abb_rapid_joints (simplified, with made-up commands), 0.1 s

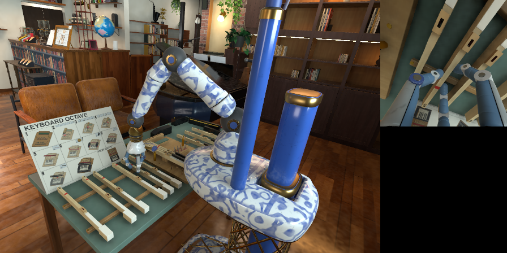R joints -24 45 2 110 -3 25 -64, 452 181 37, 0 0 -100, -2 100 0, 31, tips 0 -9 146, 26 16 147, -27 16 147. Torso joints 574. Base. Camera -282 758 650, 55 -74 -38, -78 -62 8
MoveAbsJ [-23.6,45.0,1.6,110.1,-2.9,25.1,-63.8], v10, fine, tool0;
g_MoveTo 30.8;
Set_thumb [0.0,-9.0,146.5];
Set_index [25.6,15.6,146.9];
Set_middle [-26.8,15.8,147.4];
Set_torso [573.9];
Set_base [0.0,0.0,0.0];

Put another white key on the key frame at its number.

g_MoveTo 13.2;
Set_thumb [0.0,-4.4,145.0];
Set_index [21.4,11.7,146.4];
Set_middle [-21.4,12.4,146.0];
